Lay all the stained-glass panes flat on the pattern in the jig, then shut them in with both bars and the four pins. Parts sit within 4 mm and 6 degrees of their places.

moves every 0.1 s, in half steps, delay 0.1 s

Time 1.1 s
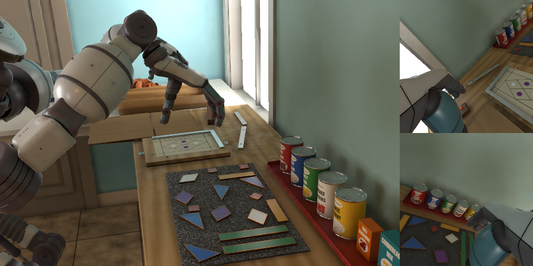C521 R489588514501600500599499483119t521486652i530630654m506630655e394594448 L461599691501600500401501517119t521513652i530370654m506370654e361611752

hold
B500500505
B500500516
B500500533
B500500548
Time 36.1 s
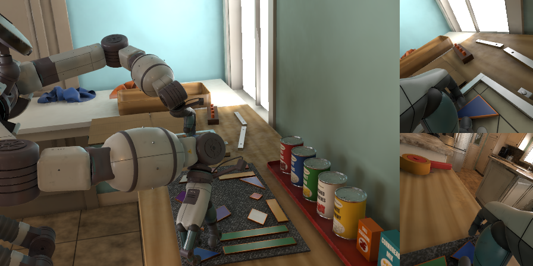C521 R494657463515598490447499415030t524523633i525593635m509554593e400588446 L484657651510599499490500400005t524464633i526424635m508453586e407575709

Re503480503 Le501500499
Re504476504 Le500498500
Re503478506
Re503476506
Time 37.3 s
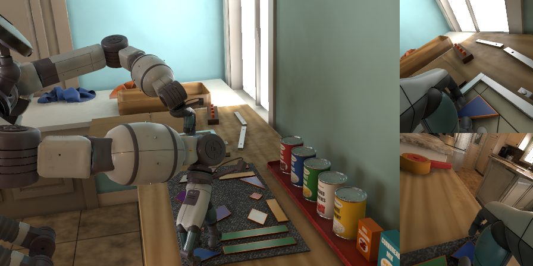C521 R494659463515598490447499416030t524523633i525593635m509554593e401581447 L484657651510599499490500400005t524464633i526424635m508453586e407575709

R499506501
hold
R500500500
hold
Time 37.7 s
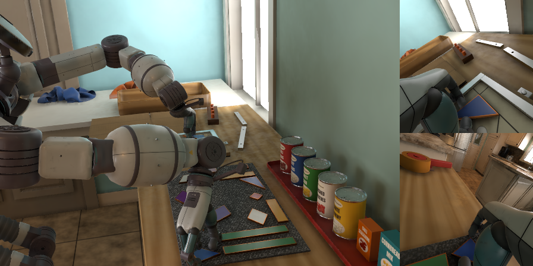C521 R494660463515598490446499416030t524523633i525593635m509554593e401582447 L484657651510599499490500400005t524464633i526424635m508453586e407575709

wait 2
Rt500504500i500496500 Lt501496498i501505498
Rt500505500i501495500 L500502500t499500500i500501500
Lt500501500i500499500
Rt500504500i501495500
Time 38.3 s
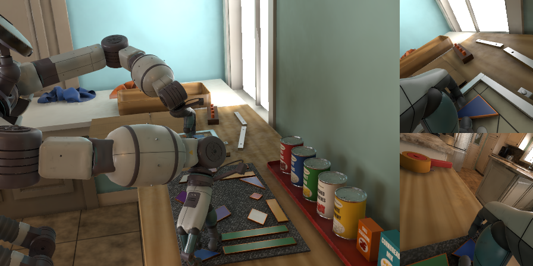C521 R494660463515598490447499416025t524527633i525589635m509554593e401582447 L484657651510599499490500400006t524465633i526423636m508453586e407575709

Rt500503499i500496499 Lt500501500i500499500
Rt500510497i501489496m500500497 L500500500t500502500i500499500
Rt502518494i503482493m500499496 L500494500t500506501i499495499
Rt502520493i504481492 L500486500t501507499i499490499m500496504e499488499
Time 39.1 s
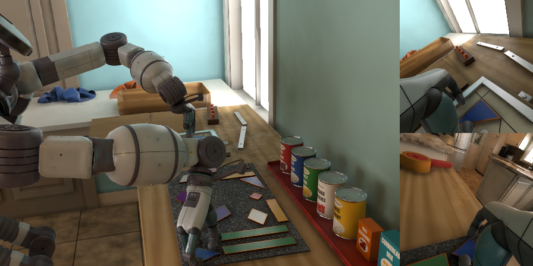C521 R494659463515598490447499416024t525527634i526589636m509554586e401581447 L484651651511599499490500400020t524471633i525413635m509449590e406571709

L500492500m500498502
Rm500500496
hold
Rm500501497
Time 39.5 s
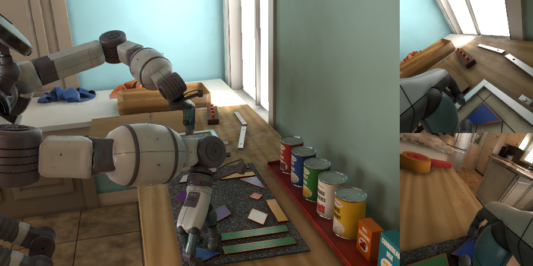C521 R494659463515598490447499416024t525527634i526588636m509554582e401581447 L484649651510599499490500400019t524469633i525414635m509446593e406570709

hold
hold
Rt502522492m500501499
L501500499
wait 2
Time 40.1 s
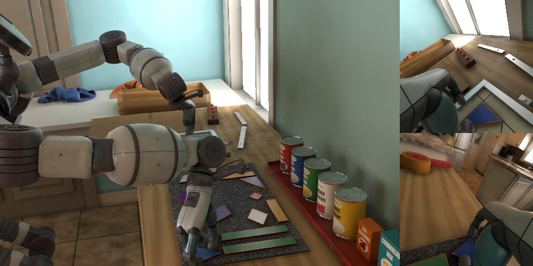C521 R494659463515598490447499415025t525527634i526589636m509555579e401581447 L484649651510599499490500400019t524469633i525414635m509446593e406570709

hold
R500492500 L500490500
R500480500 L501478499
R503456506501498501500 L504458496499508504500
R504436516504494501500 L506446492496518510500
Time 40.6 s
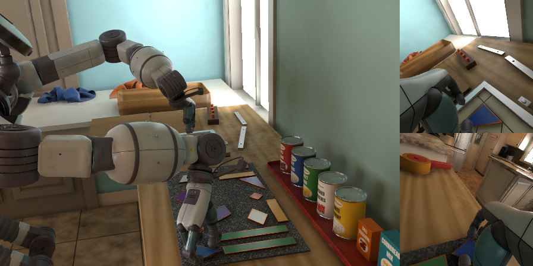C521 R494655464514599490447499415025t525527634i526589636m509555579e400580447 L485645650509600498488499401019t524469633i525414635m509446593e406568709

R515426544511486503500e504474507 L513452484496534518500e494470497
R524430572518478504500e517468517 L517472477494546525500e500478492
R538444598523470506500e528470526 L523484469496554530500e506490486
R541462609527466507500e534474531 L524490468497556531500e513496479
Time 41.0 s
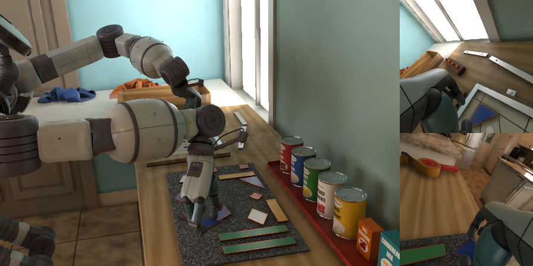C521 R499641478512599504460508409025t525527634i526589636m509555579e403575450 L487637645491599495459492409019t524469633i525414635m509446593e406564708

R543468615530464507500e537476534 L526492466500558531500e517494469
R543468615530462507500e539478537 L523490466503558531500e520494460
R542470616530462507500e541480541 L520490463506558531500e523494455
R542472616531464506500e544484544 L521490462508558531500
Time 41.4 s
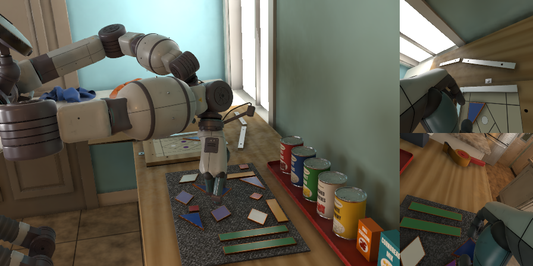C521 R507634503502597526485526405025t525527634i526589636m509555579e412570458 L491635638468594507429480433019t524469633i525414635m509446593e410563699

R545472616531464506500e544486547 L521492462510558530500
R545472616531462506500e545486551 L520492460513558530500
R546472618530462504500 L519492462515558527500
R545472619530464504500 L516490462518558524500
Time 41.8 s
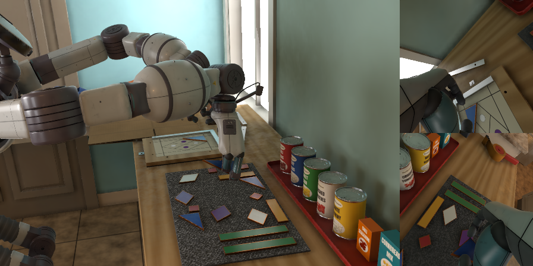C521 R516628529488589544509545411025t525527634i526589636m509555579e422567469 L495633631456584532412467465019t524469633i525414635m509446593e415562686

R543472618531464506500 L514492460521558524500
R545474619531464506500e552500575 L514492460523558523500e517490435
R546474618531464506500e555500584 L514494460524558521500e513488436
R546474620531464506500e555506592 L513492462525558520500e507488445
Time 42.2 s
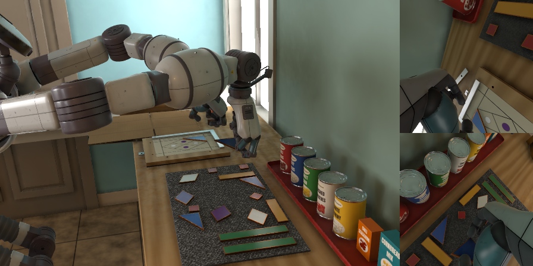C521 R524621554469577556527564428025t525527634i526589636m509555579e433567485 L498630624463569562411455497019t524469633i525414635m509446593e419561672

R546474620530464504500e555514603 L510492462528558517500e506486449
R546476620528464506500e555518615 L509494463528558514500e507502462
R542478613528466506500e550518622 L509496463530558513500e509528483
R536482602525472506500 L507496465530558510500e513550499
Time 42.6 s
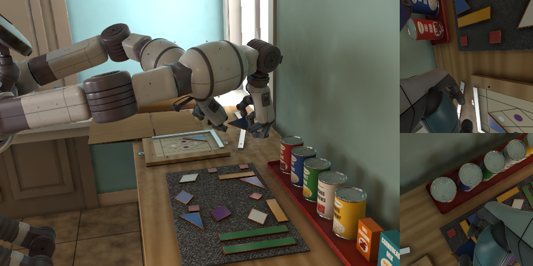C521 R533615579450563560540578452025t525527634i526589636m509555579e445570510 L501628617488550586421443522019t524469633i525414635m509446593e421562664

R524488569517482503500 L506496466532558507500e510542501
R513494535508490500500 L504494467533558504500e504524507
R504492510504496499500 L504490467534558500500e500506508
L504494467533558499500
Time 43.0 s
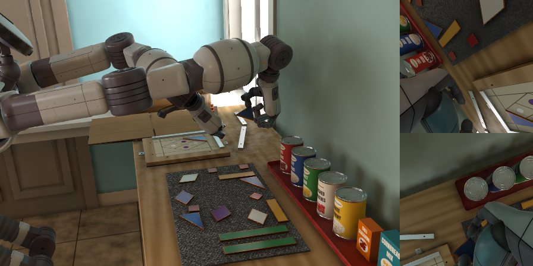C521 R536613589443557559543582463025t525527634i526589636m509555579e449572523 L505626611526528592436433538019t524469633i525414635m509446593e422568665

L507496470534558497500
R501500501 L509494475534558494500
L507496476531558492500
L507494479528558489500e486468531
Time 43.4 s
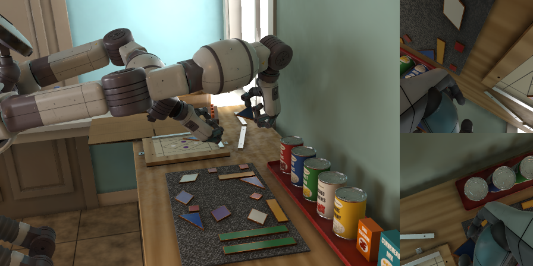C521 R536613589443557560543582463025t525527634i526589636m509555579e449572523 L508624604563505577451425545019t524469633i525414635m509446593e420563669

L507496479528558486500e484468532
L510494479528558483500e484478541
L513496479527558482500e488514562
L516494482526558480500e487522569
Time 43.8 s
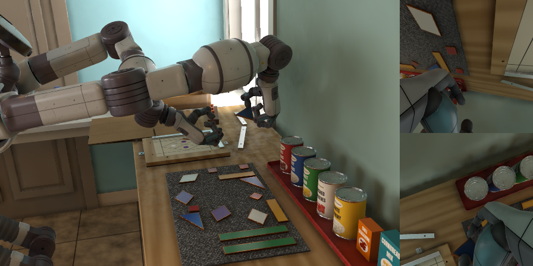C521 R536613589443557560543582463025t525527634i526589636m509555579e449572523 L511621597588483543461421547019t524469633i525414635m509446593e417560678

L517496483524558479500e484532578
L516496482521560476500e483548582
L517494480519560473500e480548582
Re500498500 L521492482517558472500e480546571
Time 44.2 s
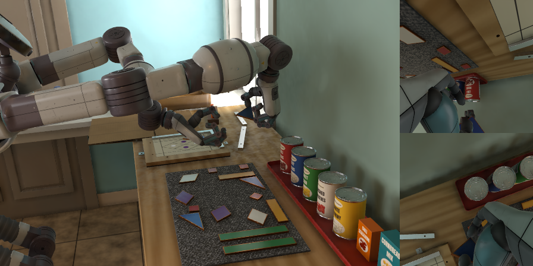C521 R536613589444557560543582463025t525527634i526589636m509555579e449572523 L514619591593463500468419549019t524469633i525414635m509446593e414568693

L531486478514554472500e484550555
L541482476511548477500e490556541
L545476478507532484500e499538516
L545478483503516492500
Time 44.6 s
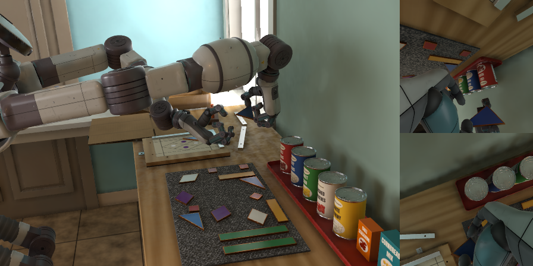C521 R536613589444557560543582463025t525527634i526589636m509555579e448571523 L521615585581450468471420552019t524469633i525414635m509446593e412577701

L535478485501506496500
L523486492
Rt503521492i503479490 L510492499
hold
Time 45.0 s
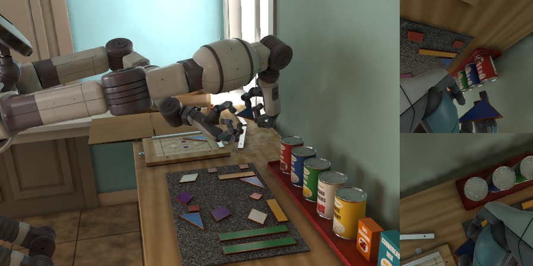C521 R536613589444557560543582463025t525527634i526589636m509555579e448571523 L526612582579449466471420552019t524469633i525414635m509446593e413578699

hold
hold
hold
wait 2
R501498499
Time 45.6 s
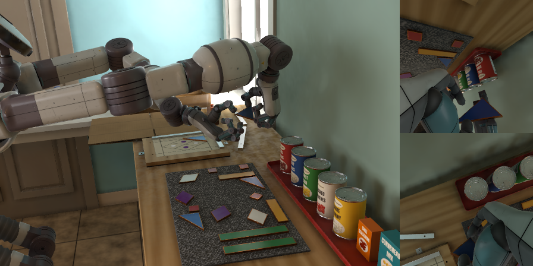C521 R536613589443557560543582463025t526527634i526589636m509555579e448571523 L526612583579449466471420552019t524469633i525414635m509446593e413578699

hold
hold
hold
Le500484494
Le503460480
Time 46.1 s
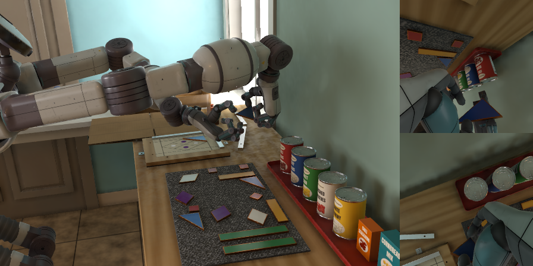C521 R536612589443557560543582463025t526527634i526589636m509555579e448571523 L526612583579449466471420552019t524469633i525414635m509446593e413576698

Le503442472
Re500506500 Le503436463
Le502430456
Le500430452
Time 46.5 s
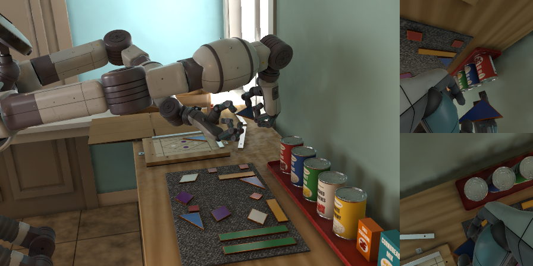C521 R536612589444557560543582463025t526527634i526589636m509555579e449572523 L526612583579449466471420552019t524469633i525414635m509446593e414564691

Le497428449
R500498500 Le497432443
Le496436439
L500500500e496456456
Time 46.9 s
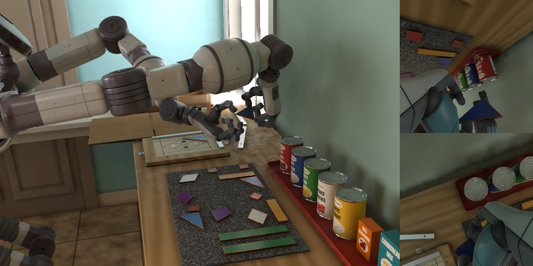C521 R536613589443557560543582463025t526527634i526589636m509555579e449572523 L526612583579449466471420552019t524469633i525414635m509446593e413550680

Le497480480
hold
L501498501500500500500
hold
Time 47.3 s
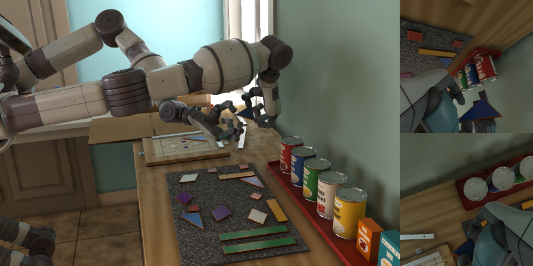C521 R536613589443557560543582463025t526527634i526589636m509555579e449572523 L526612583579449466471420552019t524469633i525414635m509446593e413548678

hold
L504500499
L508496497e503514511
L517492494500502500500e504528524
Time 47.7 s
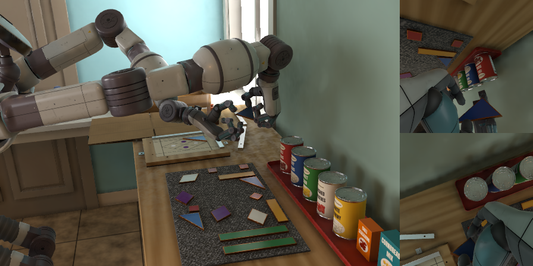C521 R536612589444557560543582463025t526527634i526589636m509555579e449572523 L527611582579449466471420552019t524469633i525414635m509446593e413549678

L524490493499504501500e507536524
L521492493e507534518
L516492493e506528514
Le501514510
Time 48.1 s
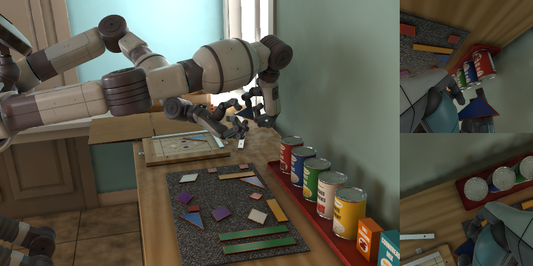C521 R536613589443557560543582463025t526527634i526589636m509555579e449572523 L531610581579449465472420553019t524469633i525414635m509446593e415555682

hold
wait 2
Li500501500
Lt500496500i501504500
hold
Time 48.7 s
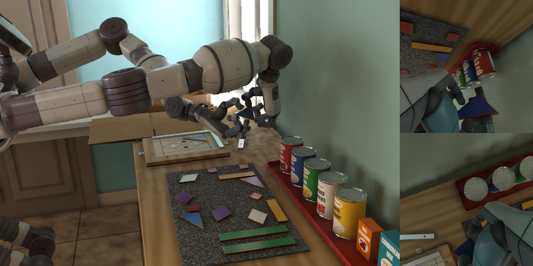C521 R536613589444557560543582463025t526527634i526589636m509555579e449572523 L532609581579449465472420553019t524469633i525414635m509446593e415556683

Lt500496500i501504500
Li500504500
Lt500503500i500504500
Li500504501
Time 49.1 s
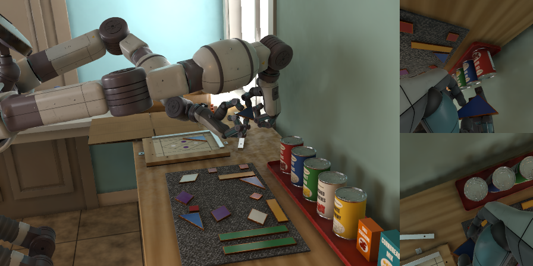C521 R536613589443557560543582463025t526527634i526589636m509555579e449572523 L531609581579449465472420553012t524465633i526420635m509446593e415556683

Li500504501
Li501505500
Li500501500
Rt500521493 Lt500497499i500503498m500500499
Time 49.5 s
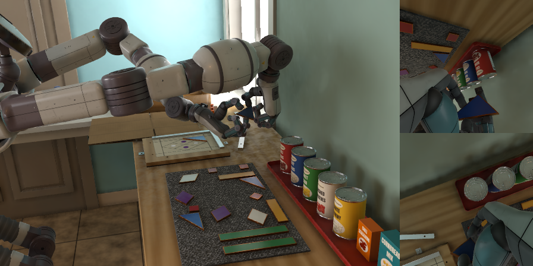C521 R536612589443557560543582463025t527527634i526588636m509555579e449572523 L531609581579449465472420553013t524469633i526424636m509446593e415556683

Lt500492498i501506497m500500496
Lt501487496i502511494
Lt501491497i502509496m500500496
L501500501t501491497i502510496m500500496
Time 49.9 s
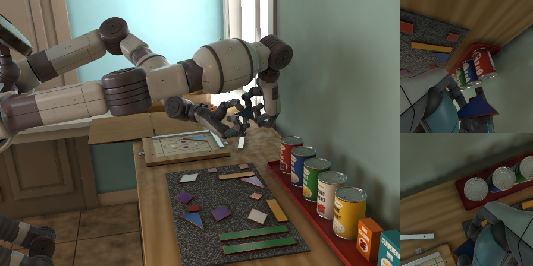C521 R536613589444557560543582463025t526527634i526588636m509555579e449572523 L531609580579449465472420553009t524465632i527425635m509446589e415556683

Lm500500496
Lt501491497i502512495m500500496
Lt501489496i502513494m500500496
Li502514493m500500496
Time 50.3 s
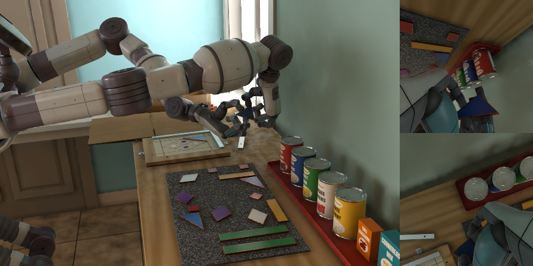C521 R536613589443557560543582463025t526527634i526588636m509555579e449572524 L531609580579449465472420553008t524464633i527425635m509446584e415556683

Lt502488495m499505498
hold
hold
Lm500503502
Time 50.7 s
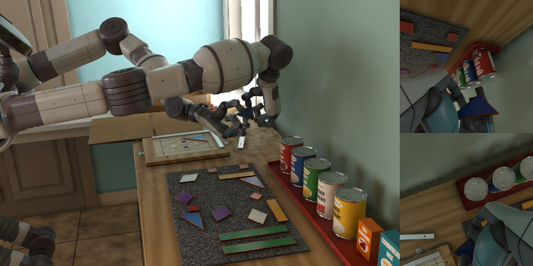C521 R536613589443557560543582463025t526527634i526588636m509555579e449572524 L531609580579449465472420553005t524464633i527425635m508450582e415556683

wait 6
Rt500512496i501488495
Rt500501500i500499500
Rt500499500i500501500
hold
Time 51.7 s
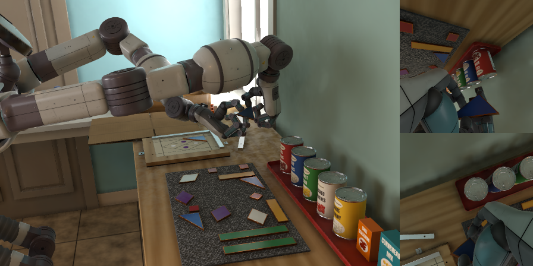C521 R536613589443557560543582463025t526527635i526588636m509555579e449572523 L532609581579449465472420553004t524464633i527425635m508453584e415556683

Rt500498500i500502500
Rt499497500i499504500m500499504
Rt499497499m500499508
Ri499502499m500498509
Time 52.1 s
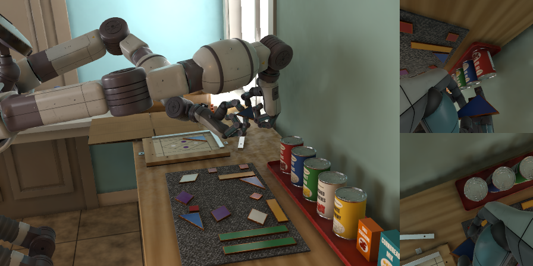C521 R536613589443557560543582463029t525524634i525592636m509554583e449572523 L532609581579449465472420553004t524463633i527425635m508453584e415556683

Rt499500499m500500508
Rm500500506
R501498499m500501504
R507494493
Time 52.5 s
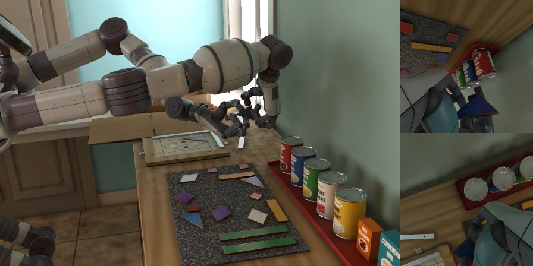C521 R536612589443557560543582463029t524524633i525592635m509554591e449572523 L532609581579449465472420553004t524463633i527425635m508453584e415556683

R516486482m500500501 L500500500501500501500
R524474468m500500501 L496500501500500503500e499502507
R519476453500496494500 L489504506497496511500e496502516
R497494443496490484500 L474510514493490524500e487488524
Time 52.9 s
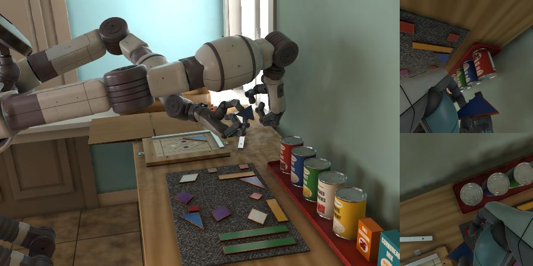C521 R540608583444558559545582463029t524524633i525592635m509554593e449570527 L531610581581452466475419553004t524463633i527425635m508453584e414556685

R472514435493486479500 L462512518489486534500e480468523
R454524433494484475500 L455514520487484538500e477460520
R444534438494482472500 L453514521487482541500e477456514
R437542436493480470500 L452518528487480547500e474450511
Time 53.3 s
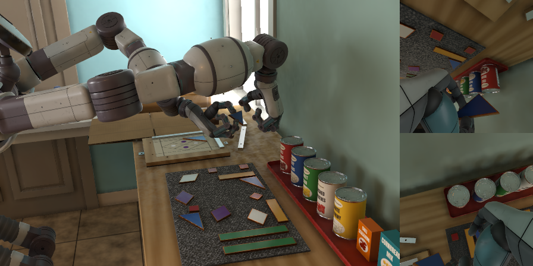C521 R532614569449570550563570466029t524524633i525592635m509554593e441570499 L522614586594473479490419558004t525463633i527425635m508453584e410549689

R430546429493476467500 L449520534484478552500e470442507
R424552420493474465500 L443522534483476556500e465426493
R418554415492474463500 L442522532483474559500
R427546426493478467500e411524388 L450516527484478552500
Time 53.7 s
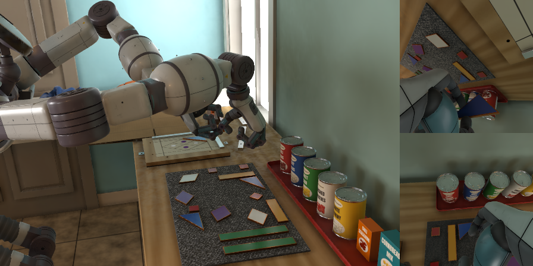C521 R517626552461585536584549475029t524524633i525592635m509554593e424574469 L511620594599510496510427568004t525463633i527425635m508453584e402534688

R451530450496486479500 L467510518490484535500
R472518474496490487500 L483508517493488524500
R482520484497492492500 L490510516496492518500
R482518482497494492500 L490508513496494516500
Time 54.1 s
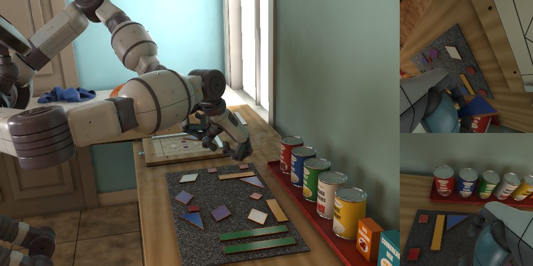C521 R509631544470590530591537482029t524524633i525592635m509554593e413577457 L506623598596529503518434573004t525463633i527425635m508453584e397521679

R479514476499494490500 L486506508496494516500
R477512474499492490500 L484504510496492516500e482462456
R477514477497492492500 L486502508496492516500e487476476
R479516479497494492500 L487506513494492517500e493492499
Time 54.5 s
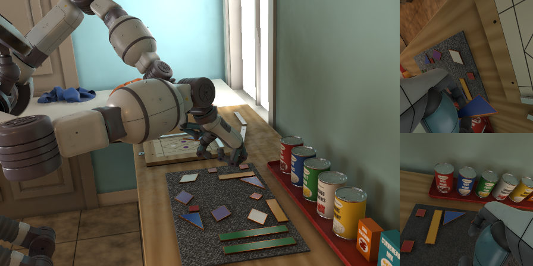C521 R505634539475593527595530486029t524524633i525592635m509554593e407580451 L502625599592540506521439576004t525463633i527425635m508453584e394515673

R479518479499494490500 L487508513494492517500e497502514
R477516477497492489500 L486508511496492518500e504518535
R476514476497492489500 L482508507496494518500
R476516476499492490500 L483508508494494517500
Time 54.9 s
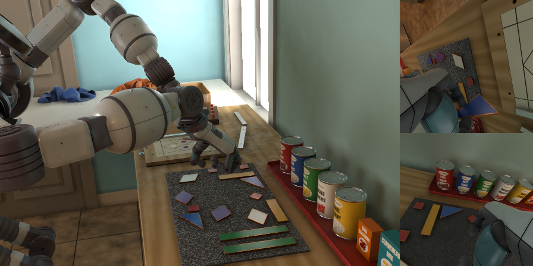C521 R501638534481595524597522491029t524524633i525592635m509554593e399583445 L499626602586551509524445580004t525463633i527425635m508453584e394518680

R477516477499494490500 L486508511494494517500
R477516477497494489500 L487508510494492517500
R465528464496490484500 L477512514491488525500e514566571
R447548443494482477500 L462518524487482541500e519606599
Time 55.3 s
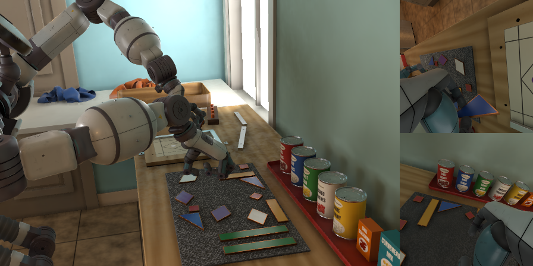C521 R495642529489597521599512496029t524524633i525592635m509554593e389587439 L495629604577563512526452584004t525463633i527425635m508453584e397528693

R444564443493482476500 L453526538483478556500e517620602
R459568462496488482500 L452526542481476561500
R479560482 L452528542481474561500
R494542491500498497500 L453532541481474561500e503562540
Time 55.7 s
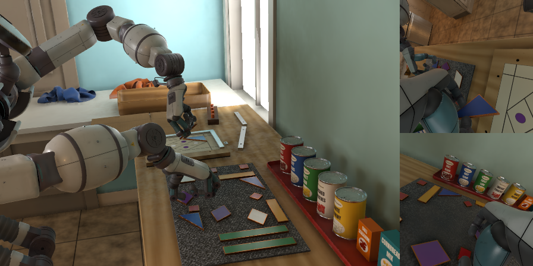C521 R487655520500598518600499505029t524524633i525592635m509554593e374593432 L483635613543590512527475593004t525463633i527425635m508453584e399549709

R501522499 L455536539481474558500e503560534
L455540539483476556500e500562534
L460552537486480551500e506568525
L473564527490484538500
